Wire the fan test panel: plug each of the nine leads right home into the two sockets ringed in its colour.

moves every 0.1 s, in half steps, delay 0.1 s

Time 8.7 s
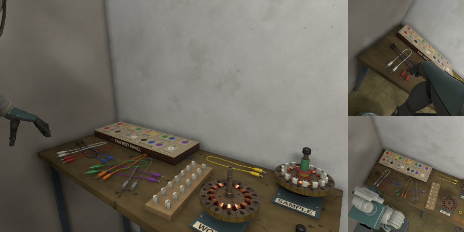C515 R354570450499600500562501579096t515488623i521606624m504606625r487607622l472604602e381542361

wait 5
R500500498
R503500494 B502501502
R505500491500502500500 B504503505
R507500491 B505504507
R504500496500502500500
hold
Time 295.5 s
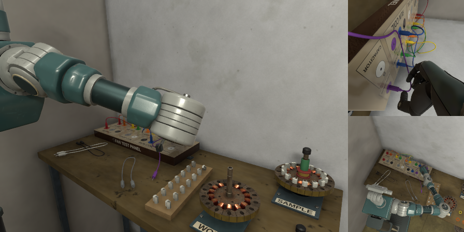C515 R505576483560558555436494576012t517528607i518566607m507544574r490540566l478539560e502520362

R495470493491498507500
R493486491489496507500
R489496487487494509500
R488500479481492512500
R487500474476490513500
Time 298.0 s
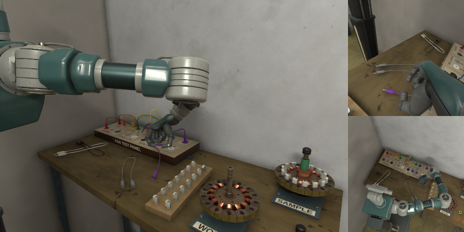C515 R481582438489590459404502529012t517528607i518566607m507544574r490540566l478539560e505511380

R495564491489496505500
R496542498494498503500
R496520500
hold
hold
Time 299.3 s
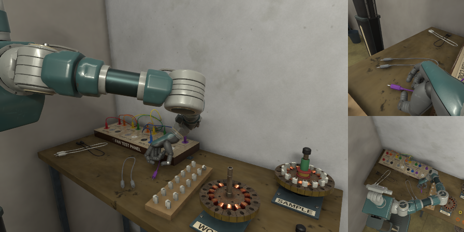C515 R480595436487587452403500526012t517528607i518566607m507544574r490540566l478539560e505516385

R483522468508494499500
R487526472506496499500
R490524483504496498500
R495520493e500502504
R498516500500500500500
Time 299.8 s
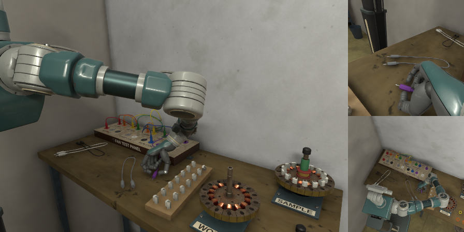C515 R478601430490589456402500522012t517528607i518566607m507544574r490540566l478539560e504517381

R498510500
R496504498
hold
hold
R498500500
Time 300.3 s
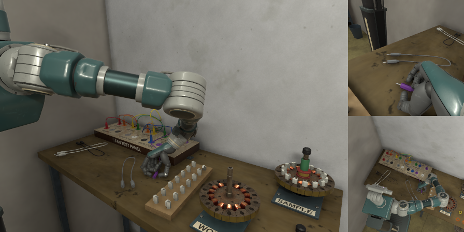C515 R478603430490589456403500522012t518528606i518566607m507544574r490540566l478539560e504518381

Rt500503500i500498500
Rt500505500i500495500
R498500502
Ri501495500
Ri501495500
Rt499501500
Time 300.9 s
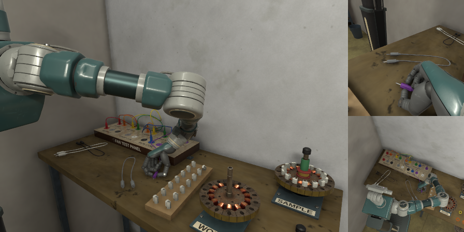C515 R478603430490589456403500522004t518533606i518560608m507544574r490540566l478539560e504518382

Rt499502500i500495500
Rt500499500i500499500
Rt500503498i500496498m500500498r500500498l501500498
Ri501496498m500500497r500500497
Rm500500497l501500497
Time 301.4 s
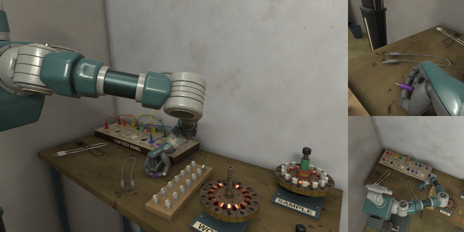C515 R478603430490589456403500522002t518533606i518557607m507544572r490540565l479539558e504518382

Rt500502499i500498499m500500497r500500497
R498492500m500500497r500500497l500500498
R498486500l500501498
R496482500r500501498
R496480500
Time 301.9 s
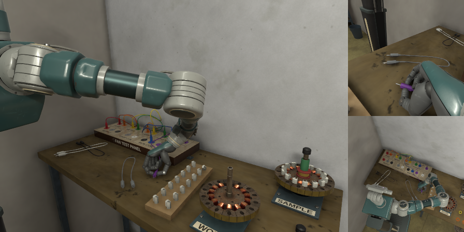C515 R478601430490589456403500522002t518534606i518558608m507544568r490540561l479540555e505517381

R498476500
R498474498
R498474498
R496478500
R496486500
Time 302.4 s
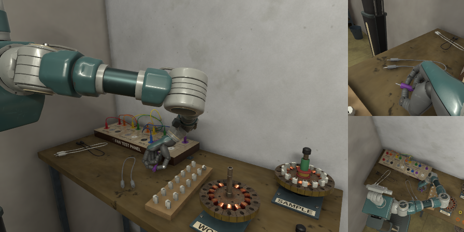C515 R478594430490589456403500522002t518534606i518558608m507544568r490541560l479540555e505515379

hold
R498498500
hold
R498496500t500502499i501496499
R498478500t500504499i501495498m500500498r499501498l500501499
R498456500502500498500m500500497l500501498
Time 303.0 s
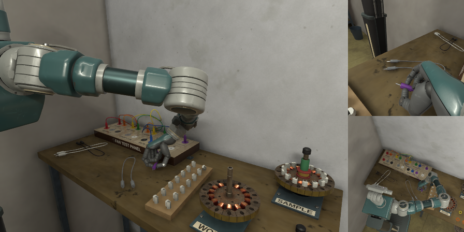C515 R478592431490589456403500522002t518534606i519557608m507544568r490541560l479540555e505514378

R497432506506502497500t500505498i501494497r500501497
R496418514515504494500m500500497l500501498e502466466
R497426524525506491500e500466462
R496444532531506489500i501495498m500501498r500501498l500501498
R498458536536506488500
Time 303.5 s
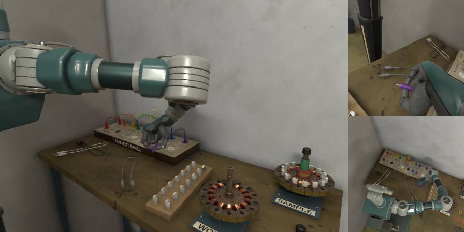C515 R478575436494596472403502526001t517534606i519557608m507544564r490542557l478542552e505506369

R498462538536506486500
R498468538536508486500
R496474540538508488500
R496482540538506488500
R497488542538506488500
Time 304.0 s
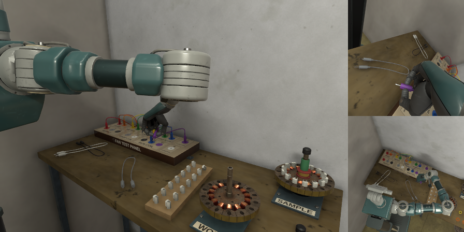C515 R479567448506600505406504533002t517534606i519557608m507545563r490543556l478542551e504504361

R497492544538506488500
R497498544538506488500t502506497
R495500544538506488500
R495498544538508488500
R495498544538508486500t501507497i501493496
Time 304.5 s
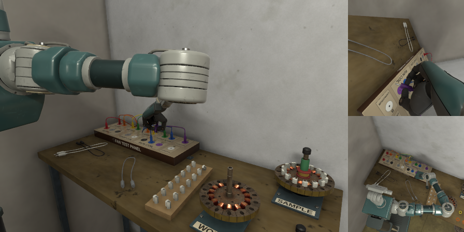C515 R479566461519591537409502540002t518534606i519557608m507545563r490543556l478542551e503504358

R497500544538508486500t501508497i501492496
R497500544536508486500t501509496i501491495
R497500544536508486500t501510495
R495500542534506486500t501511494i502490494
R494498538532506485500
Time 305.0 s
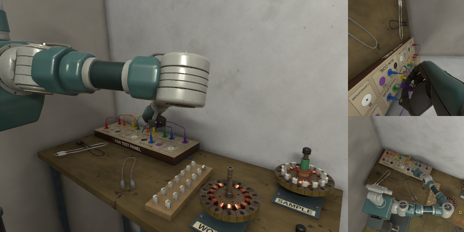C515 R481565474533571562412500547001t518535606i518556608m507545563r490543556l478542551e503506358

R494502534528506485500t501509495i502491495
R492508531526506487500t501506497i501495497m500501499
R495512530523506489500t501505498i501496498
R496524522521504490500
R498544514517504492500
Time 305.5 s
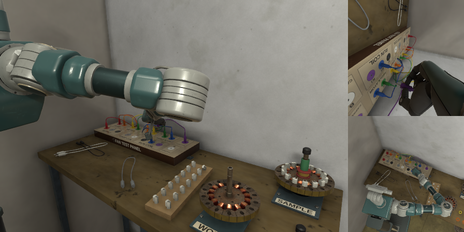C515 R480568483543552574414498551002t518534606i519557608m507546562r490543556l478542551e502517361

R497554506513504493500i501494497
R498550502509502495500
R498532498i500495498
R498514498
hold
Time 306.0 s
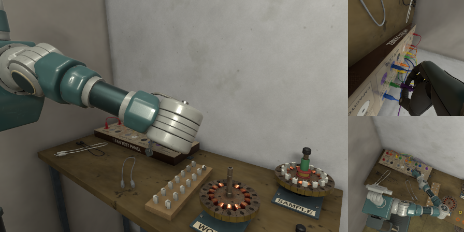C515 R480578483546546576415498553002t518534606i518557608m507546562r490543556l478542551e498529360

hold
R498500500
R496512500
R496524500500500502500
R496526500
R496522500
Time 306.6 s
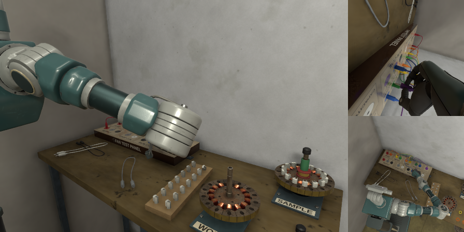C515 R480582484545546576415497553002t518534606i518557608m507546562r490543556l478542551e497532360

R496518500
R496514500
R496510500498500502500
R496508500
R496506500494500503500
